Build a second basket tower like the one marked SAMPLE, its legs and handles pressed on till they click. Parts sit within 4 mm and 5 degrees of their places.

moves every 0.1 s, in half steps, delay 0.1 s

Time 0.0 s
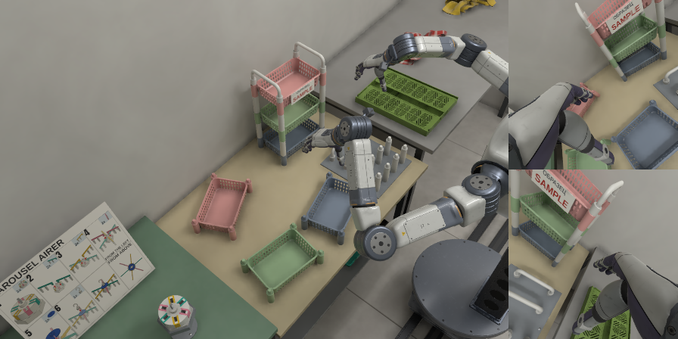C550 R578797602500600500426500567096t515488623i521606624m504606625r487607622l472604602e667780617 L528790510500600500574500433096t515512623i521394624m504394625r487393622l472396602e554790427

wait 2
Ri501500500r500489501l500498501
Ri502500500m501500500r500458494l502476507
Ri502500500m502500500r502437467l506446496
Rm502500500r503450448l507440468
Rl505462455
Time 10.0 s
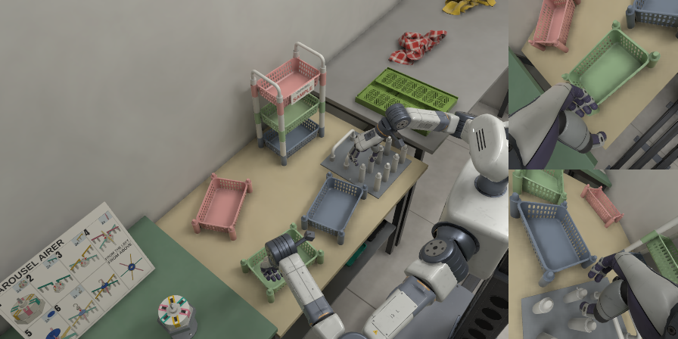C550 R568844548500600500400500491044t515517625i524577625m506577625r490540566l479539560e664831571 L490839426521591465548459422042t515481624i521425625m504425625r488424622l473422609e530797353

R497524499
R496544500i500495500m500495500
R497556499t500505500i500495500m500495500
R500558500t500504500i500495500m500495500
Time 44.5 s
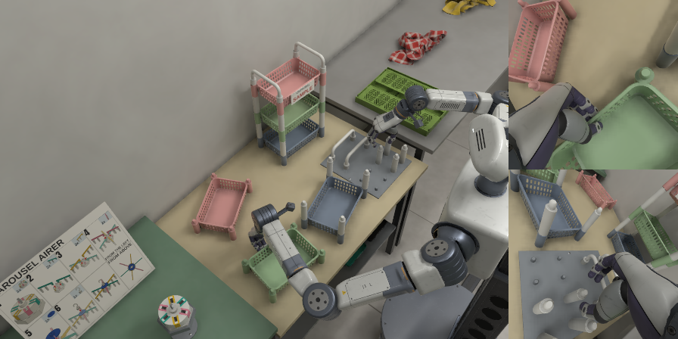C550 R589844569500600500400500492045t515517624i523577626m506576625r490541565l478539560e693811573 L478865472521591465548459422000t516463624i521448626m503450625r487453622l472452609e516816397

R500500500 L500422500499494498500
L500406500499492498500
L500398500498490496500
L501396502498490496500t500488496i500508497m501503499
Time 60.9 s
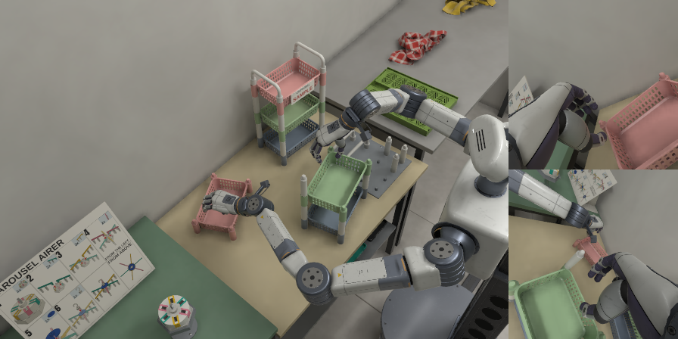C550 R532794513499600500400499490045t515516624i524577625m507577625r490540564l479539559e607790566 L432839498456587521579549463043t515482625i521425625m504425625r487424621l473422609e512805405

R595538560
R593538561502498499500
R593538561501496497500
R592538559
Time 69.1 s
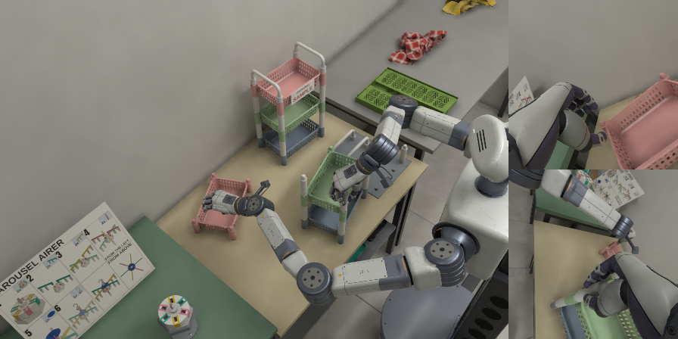C550 R540810479499600499401499483010t514532623i524553625m506562624r490543556l478542551e596792556 L433839498456587521579549463043t515482625i521425625m504425625r487424621l473422609e512805405

R496538502m500485494
R497536504
hold
hold
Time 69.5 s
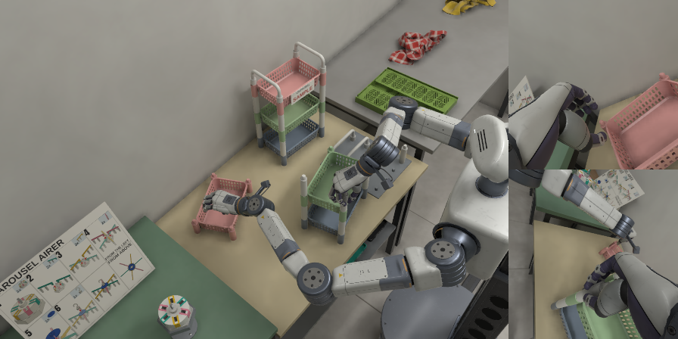C550 R540812479498600499401498483009t515532623i523550623m506562624r490543556l478542551e596793556 L433839498456587521579549463043t515482625i521425625m504425625r487424621l473422609e512805405

R498516505t503523492i498492497m500489497
R498502505t501508498i499497499m500496499
R497498504501500497500t500499500i500501500m500501500
R497492504t500497500i500503500m500503500
R499464503t500496500i500505500m500504500
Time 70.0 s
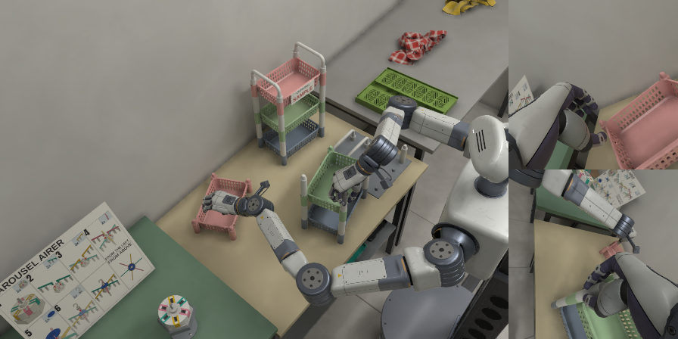C550 R540811479500600500401500483011t515530624i523551624m505563624r490543556l478542551e596792555 L432839498456587521579548463043t515482625i521425625m504425625r487424621l473422609e512805405

R502434504t500485500i501523501m500516500r500499502l500500503
R511416517t500487500i501527500m501514501r500498506l500499503e510428511
R522416536t500492500i500520500m501507501r500500505l501498506e530418530
R538438566i499505500r500499503l500499503
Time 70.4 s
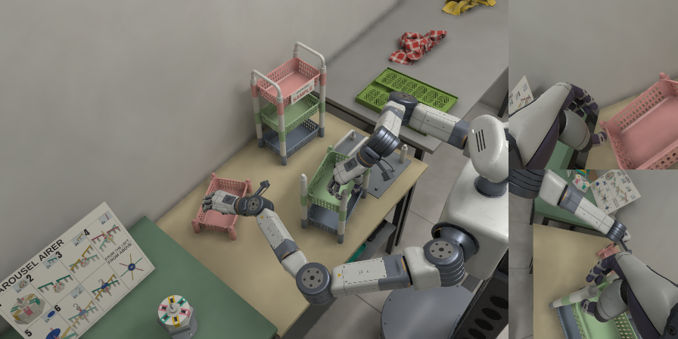C550 R541800480500600500401500483040t515519624i524572625m506577625r490541559l478541553e596785556 L432839498456587521579549463043t515482625i521425625m504425625r487424621l473422609e512805405

R551470589r500500502l500500503
R557500601r500500502l500500502
R558512603r500500502
R558526598r500500502
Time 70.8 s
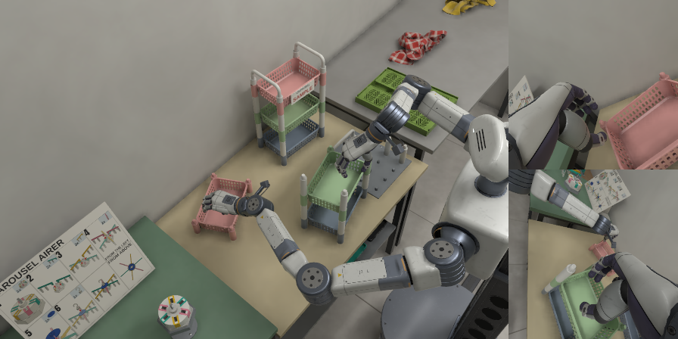C550 R550792496500600500401499483045t515517624i524577625m506577625r490541563l478540557e609780568 L432839498456587521579549463043t515482625i521425625m504425625r487424621l473422609e512805405

R556536595l501500501
R555548591r500500502
R552554590r500499501l500499501
R551558589r500499501l500499501e618552526
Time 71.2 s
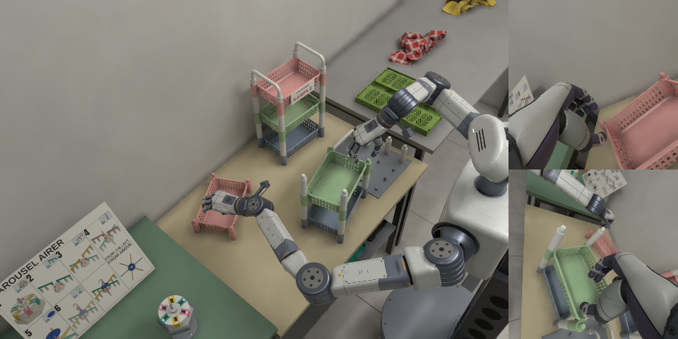C550 R561799516500600500401500483045t515517624i523577625m506577625r490541565l479540559e630789579 L432839498456587521579549463043t515482625i521425625m504425625r487424621l473422609e512805405

R551558589
R553558588
R551556589
R551556589
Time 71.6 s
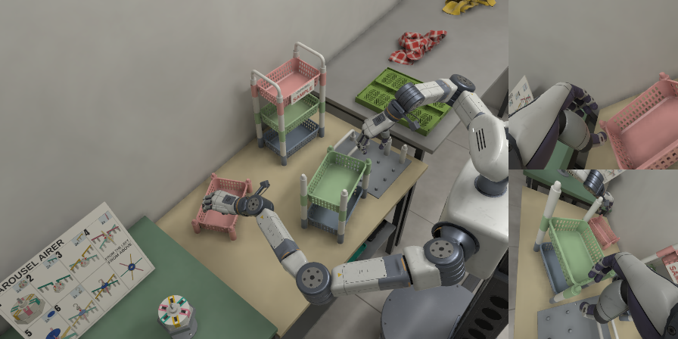C550 R572811534500600500401500483045t515517624i523577625m506577625r490540566l479539560e655798583 L432839498456587521579549463043t515482625i521425625m504425625r487424621l473422609e512805405

R551556589
R553556588
R552558590
R551556589
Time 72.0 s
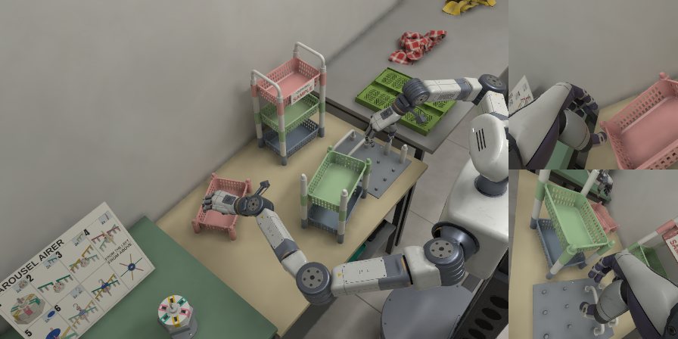C550 R582822552500600500401500483045t515517624i523577625m506577625r490540566l479539560e681798581 L432839498456587521579549463043t515482625i521425625m504425625r487424621l473422609e512805405

R551558589
R551558589
R549560585
R538558568
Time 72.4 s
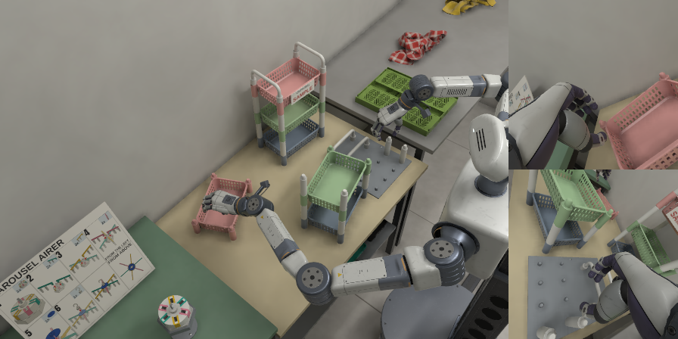C550 R593834570500600500401500483045t515517624i523577625m506577625r490540566l479539560e698791575 L432839498456587521579549463043t515482625i521425625m504425625r487424621l473422609e512805405

R528554547
R514534524
hold
hold
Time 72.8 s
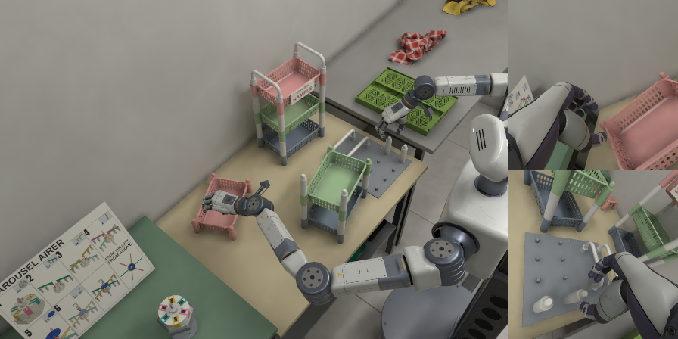C550 R599844581500600500401500483045t515517624i523577625m506576625r490540566l479539560e702788573 L432839498456587521579549463043t515482625i521425625m504425625r487424621l473422609e512805405

hold
hold
R497516499t500504500i500496500m500495500
R497534499
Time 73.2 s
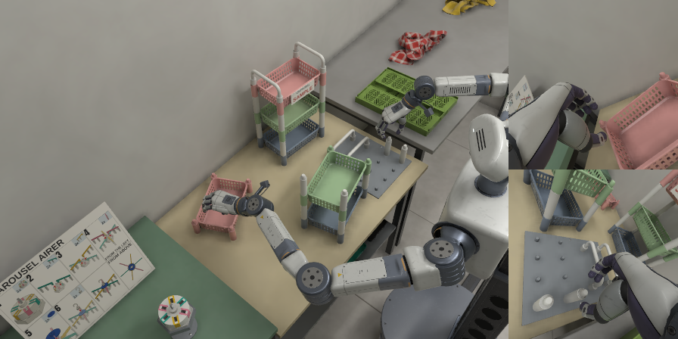C550 R599844581500600500401500483044t515517624i523577625m506576625r490540566l479539560e702788573 L432839498456587521579549463043t515482625i521425625m504425625r487424621l473422609e512805405

R497552499t500504501i500496501m500495500
R498558501t500503500i500496500m500495500
R499556498t500504500i500496500m500495500
R500544500t500505500i500495500m500495500
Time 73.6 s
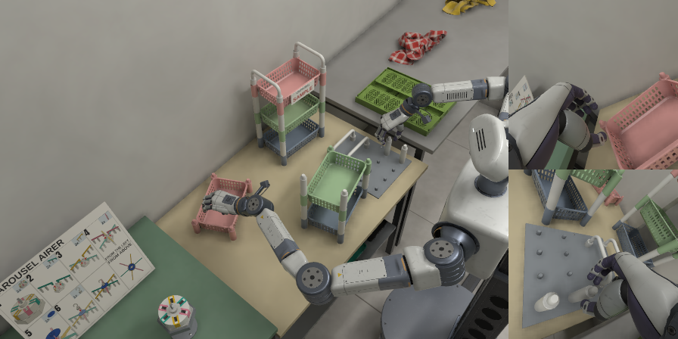C550 R598854581500600500401500483033t515522624i523571625m506569625r490540566l479539560e701791573 L432839498456587521579549463043t515482625i521425625m504425625r487424621l473422609e512805405

R500528500i500496500m500495500
R500516500t500504500i500495500m500495500
Rt500505500i500495500m500495500
Rt500505500i500495500m500495500
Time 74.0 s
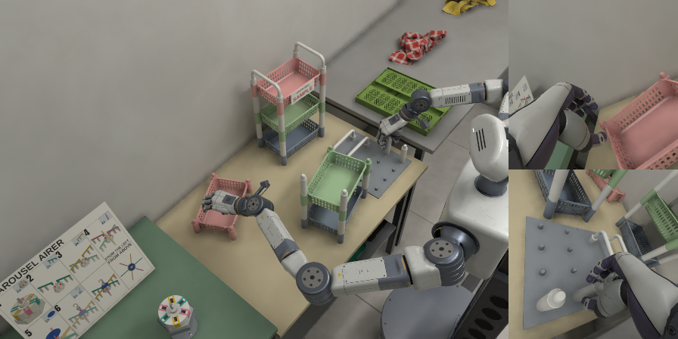C550 R598860580500600500401500483022t515527624i523566625m506563625r490540566l479539560e700793574 L432839498456587521579549463043t515482625i521425625m504425625r487424621l473422609e512805405

Rt499500500i500495500m500499500
Rt500499500i500495500
Ri500495500
Ri500495500
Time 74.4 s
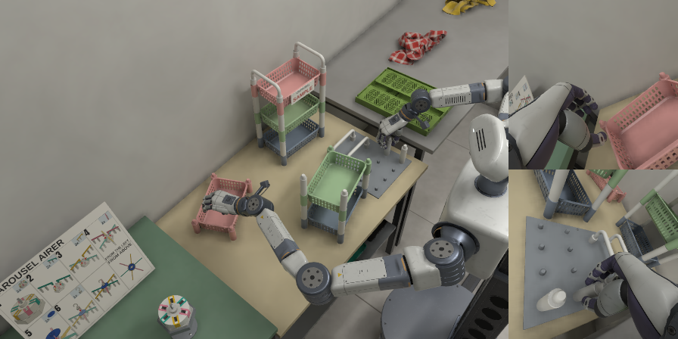C550 R598860580500600500401500483019t515527625i524560626m507562626r490540566l479539560e700793574 L432839498456587521579549463043t515482625i521425625m504425625r487424621l473422609e512805405

R500496500t500504499i500499499m500498499
R500490500t500509498i500498499m500496499r500500499l500500499
R497470499t501510498r500500497l501500497
R494450496t501510498i499496499m500496498
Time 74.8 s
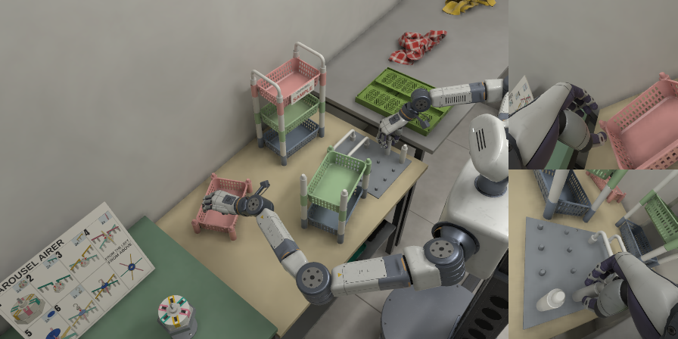C550 R598858581500600500401500483017t515528624i524558625m507561626r490540565l478539559e700792574 L432839498456587521579549463043t515482625i521425625m504425625r487424621l473422609e512805405

R472428485t501510497i499495498m499494497r500500497l501501497
R449420474t501510497r500500497l501501497
R430418463r500500497e441530525
R424420460r500500497l500500498e427534528
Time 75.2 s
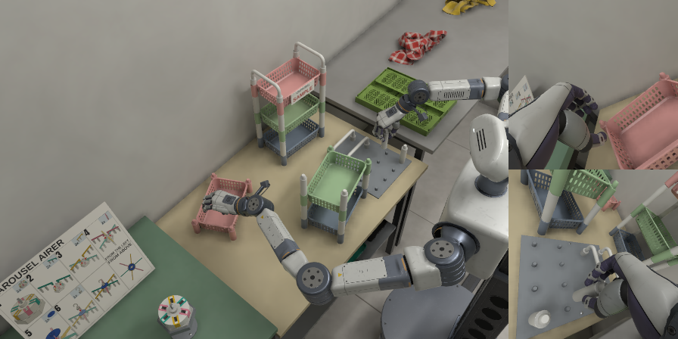C550 R591844577500600500401500483015t515529624i524558625m506561625r490540561l479540555e698793575 L432839498456587521579549463043t515482625i521425625m504425625r487424621l473422609e512805405

R424424460r500501497l500500498e413532528
R423424458
R422422461r500501498l500501498
R422424461
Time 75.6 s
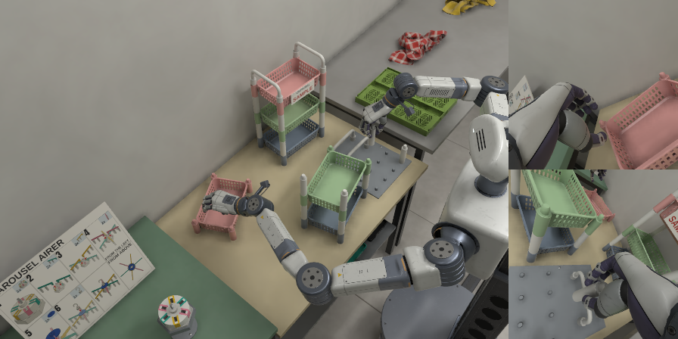C550 R576828568500600500401500483015t515529624i524558625m506561625r490541558l479540553e681800580 L432839498456587521579549463043t515482625i521425625m504425625r487424621l473422609e512805405

R423424458
R423426458r499501499l500501499
R423426458
R418430456
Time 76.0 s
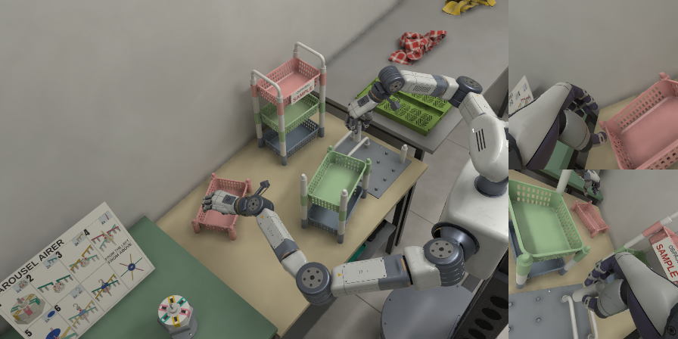C550 R561813560500600500401500483015t515529624i524558625m506561625r490542557l478541551e659800583 L432839498456587521579549463043t515482625i521425625m504425625r487424621l473422609e512805405

R414440453t500510498r500501499
R411452453
R420468457
R436482465e434478479
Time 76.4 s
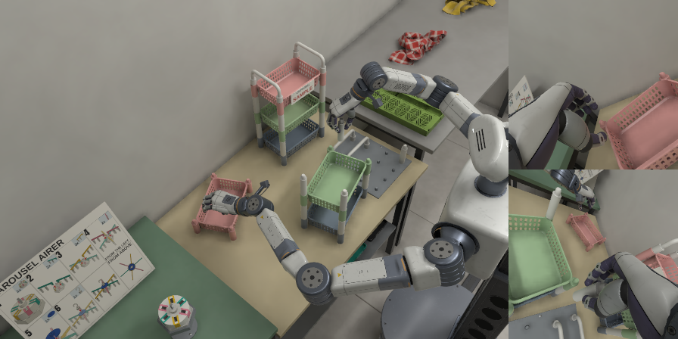C550 R543802551500600500401500483015t515529624i524557625m506561625r490542556l478541551e636795581 L432839498456587521579548463043t515482625i521425625m504425625r487424621l473422609e512805405

R464494482
hold
hold
hold
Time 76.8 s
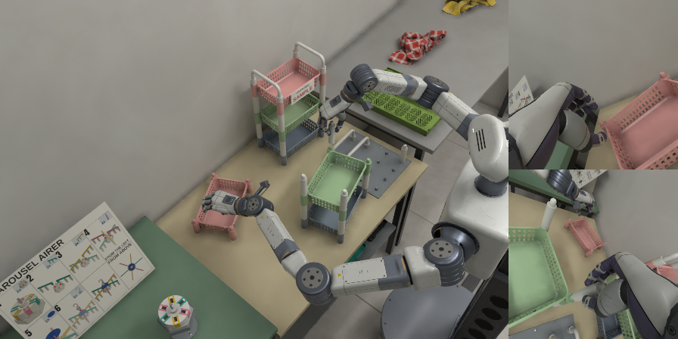C550 R537800547500600500401500483015t515529624i524557625m506561625r490542556l478541551e627792578 L432839498456587521579548463043t515482625i521425625m504425625r487424621l473422609e512805405

R500500500
R499506498
R497518499
R497526499
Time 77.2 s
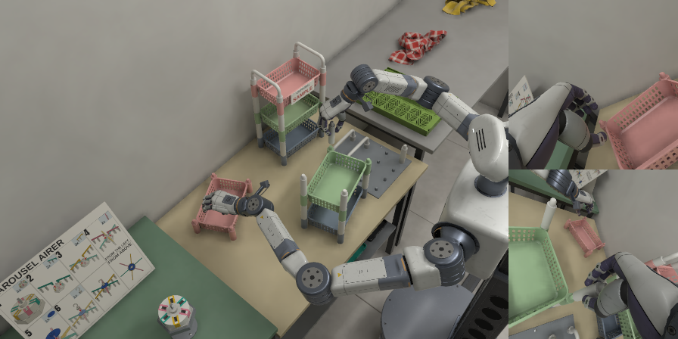C550 R537801547500600500401500483015t515529624i524557625m506561625r490542556l478541551e627793578 L432839498456587521579549463043t515482625i521425625m504425625r487424621l473422609e512805405

R497526499
R499522498
R500520500
R500518500
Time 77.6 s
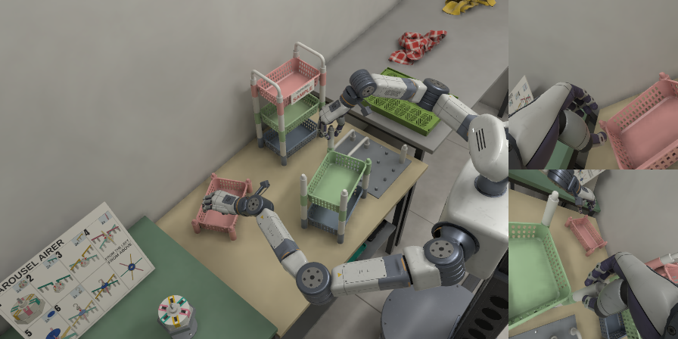C550 R536806547500600500401500483015t515529624i524557625m506561625r490542556l478541551e628795578 L432839498456587521579548463043t515482625i521425625m504425625r487424621l473422609e512805405

R500516500
R502510499
hold
hold
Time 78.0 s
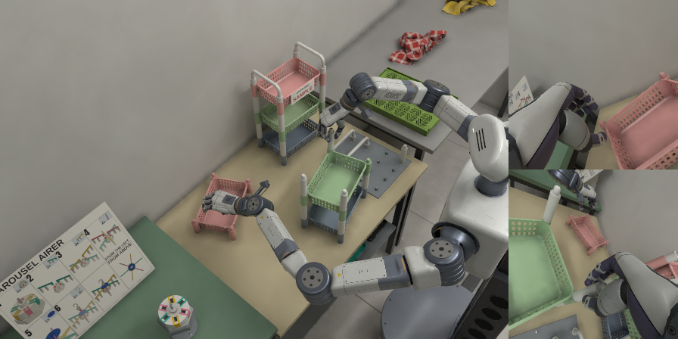C550 R536809547500600500401500483015t515529624i524557625m506561625r490542556l478541551e629797578 L432839498456587521579548463043t515482625i521425625m504425625r487424621l473422609e512805405

R499500498
hold
R500502500t501513496i498495498m500493497
R500510500t501520494i498491497m500490496
R502520499t502523492i498490496m500488495
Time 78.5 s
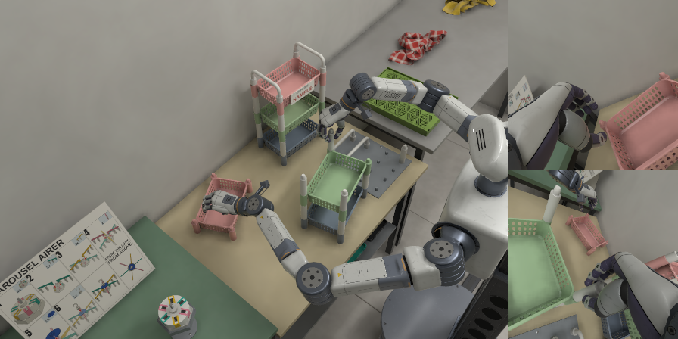C550 R536809547500600500401500483015t515529624i524557625m506561625r490542556l478541551e629797578 L432839498456587521579549463043t515482625i521425625m504425625r487424621l473422609e512805405

R502524499
R500528500t502524491i498489496m499487494r500501500
R498534501t502527490i497488496m499486494
R498536501t504530488i497487495m499485494
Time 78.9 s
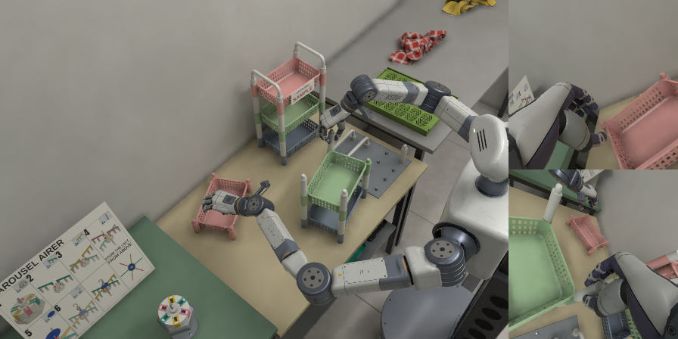C550 R536811547499600500401499483013t515530624i524556624m506561625r490543556l478541551e630799578 L433839498456587521579549463043t515482625i521425625m504425625r487424621l473422609e512805405

R501536502t504532487m500485494
hold
hold
hold
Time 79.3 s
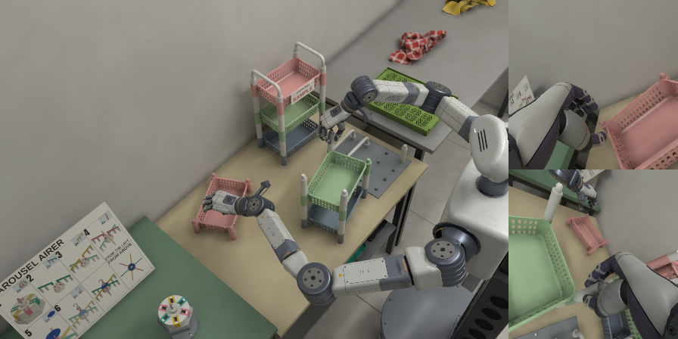C550 R536811547498600500401498483012t515530624i523555624m506560624r490543556l478541551e630799578 L433839498456587521579549463043t515482625i521425625m504425625r487424621l473422609e512805405

hold
R498518501t502517495i499494497m499492497
R498504501t500499500i500499500m500499500
R498498501t500498500i500502500m500502500
R500492500t500496500i500504500m500504500
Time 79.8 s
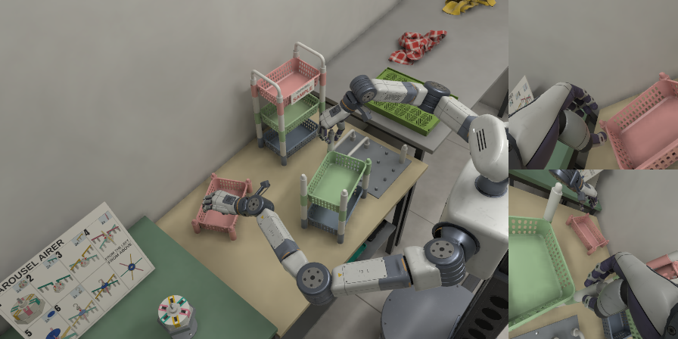C550 R536811547500600500401500483015t515528624i524556625m507561624r490543556l478541551e629799578 L432839498456587521579549463043t515482625i521425625m504425625r487424621l473422609e512805405

R503468501t500492500i500514500m500511500r500499502l500499501
R503440501t500486500i500522500m500516500r500500504l501497503
R513418503t500491500i500516501m500511501r500499504l501498505
R529414508t500496500l500499503
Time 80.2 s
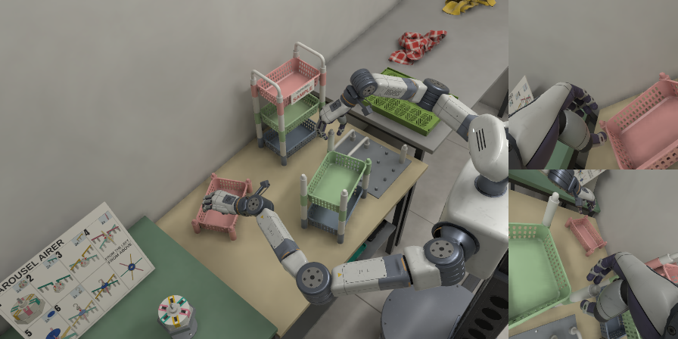C550 R537803547500600500401500483041t515518624i524574625m507575625r490543559l479539553e628795578 L432839498456587521579549463043t515482625i521425625m504425625r487424621l473422609e512805405

R560438517r500497504l500500502e540466518
R587470526t500501500r500498504l500500502
R600508530r500499504
R598530531r500500502l501500502
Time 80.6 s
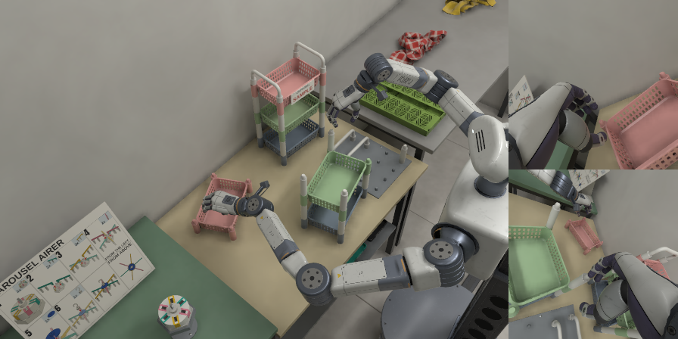C550 R550792551499600500401500483045t515516624i524577625m507577625r490540564l478539557e635789581 L432839498456587521579549463043t515482625i521425625m504425625r487424621l473422609e512805405

R592552528r500500502
R585562522l500500502
R582568521
R580568522l500500501 L500500500
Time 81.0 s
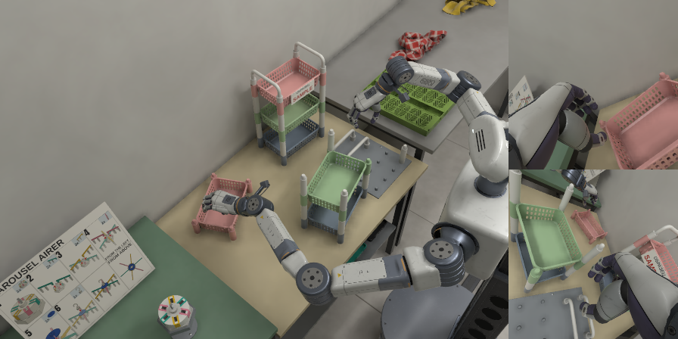C550 R568803556499600500401499483045t515517624i524577625m507577625r490540566l479539559e656795584 L432839498456587521579549463043t515482625i521425625m504425625r487424621l473422609e512805405

R581570524
R579570523
R579570523
R580570522
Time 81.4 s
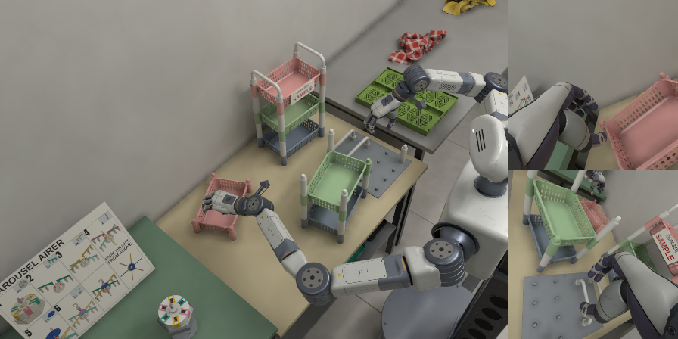C550 R584817561500600500401500483045t515517624i524577625m507577625r490540566l479539559e681797581 L432839498456587521579549463043t515482625i521425625m504425625r487424621l473422609e512805405

R580568522
R580570522
R579572523
R576572522
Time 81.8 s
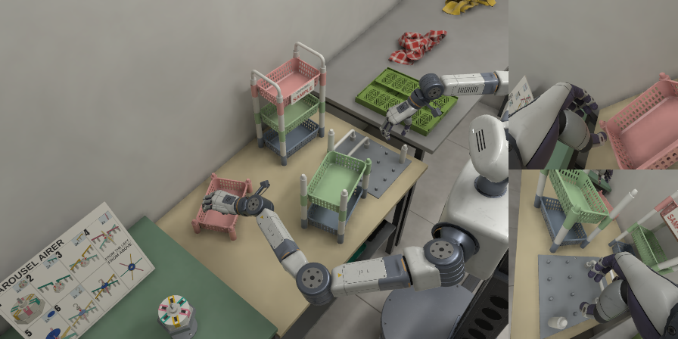C550 R601831565500600500401500483045t515517624i524577625m507577625r490540566l479539559e704786572 L432839498456587521579549463043t515482625i521425625m504425625r487424621l473422609e512805405

R560566517
R539556512
R519534506
hold
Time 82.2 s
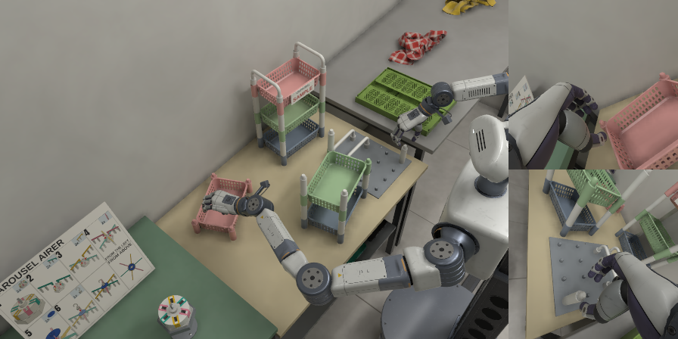C550 R612843569500600500401500483045t515517624i524577625m507577625r490540566l479539559e713775565 L432839498456587521579549463043t515482625i521425625m504425625r487424621l473422609e512805405

hold
hold
R497516499t500505500i500495500m499495500 L519486520
R496534500 L537472542
R497552499i500495500m500495500 L555458562
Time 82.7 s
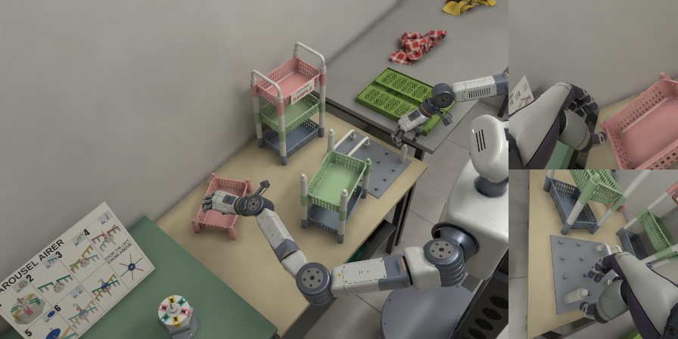C550 R612845569500600500401500483043t515518624i524576625m507576625r490540566l479539559e713775564 L433839499456587521579548463043t515482625i521425625m504425625r487424621l473422609e512805406

R498558501t500504500i500495500m500495500 L563460569e498484541
R500556500i500495500m500495500 L563488567
R500544500t500503500i500494500m500495500 L553532556
R500528500t500503500i500494500m500495500 L531578536
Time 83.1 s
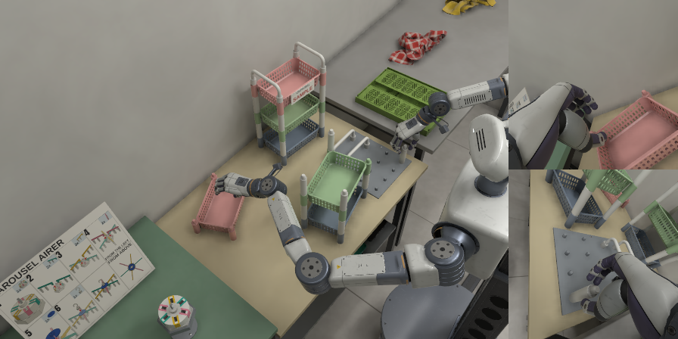C550 R611856569500600500401500483030t515523624i524569626m506569625r490540566l479539559e710778567 L445832512456587521579549463043t515482625i521425625m504425625r487424621l473422609e512803413

R499514498t500504500i500494500m500495500 L512596514
R500506500t500504500i500494500m500495500 L500594500
Rt500504500i500494500m500495500 L500574500e512530505
Rt500504500i500494500m500495500 L500542500
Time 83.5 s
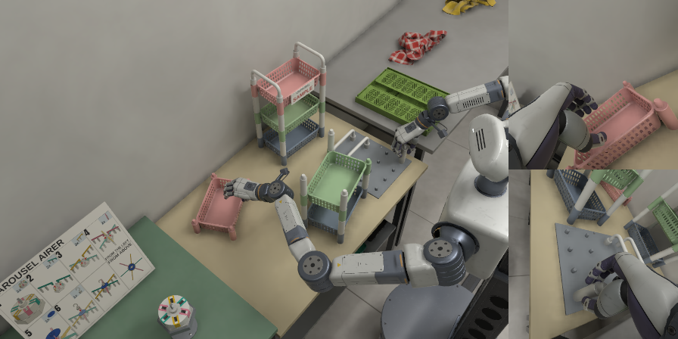C550 R611860569500600500401500483020t515527624i524562626m506563625r490540566l479539559e710779568 L449849517456588521579548463043t515482625i521425625m504425625r487424621l473422609e514812418

R500500500t499499500i499494500m500500499
Rt500502499i499498499m500498499 L502502499
Rt500508498i499497498m500496498r500500499
R500496500t501514497i499497498m500494498r500500497l501500497
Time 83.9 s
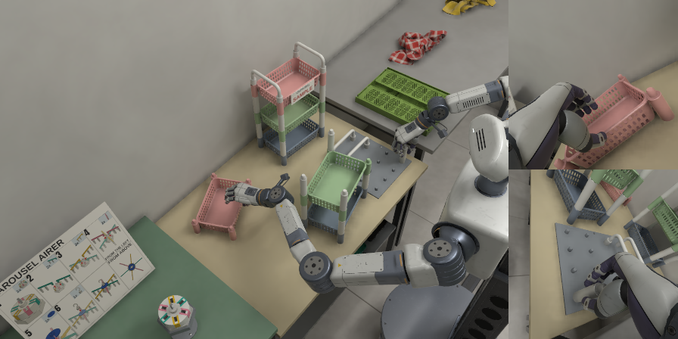C550 R611860569500600500401500483017t515526625i524557626m506561625r490540566l479539559e710779568 L449854517456587521579549463043t515482625i521425625m504425625r487424621l473422609e515814418

R500490500
R500472500t501511497i499496499r500500497
R496454497r500500497l501501497
R483434484r500500497
